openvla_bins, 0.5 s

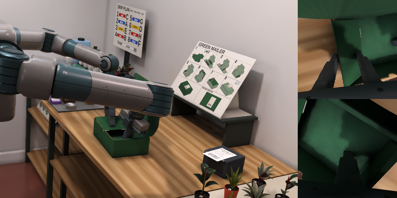R -106 200 1714, -33 82 48, 66 56 -50, 0. L -173 101 1841, 1 99 16, 43 14 -89, 44. Base. Camera 721, 11 -95 -29

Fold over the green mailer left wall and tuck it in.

128 128 128 128 128 128 0 129 128 135 155 159 157 106 128 128 128
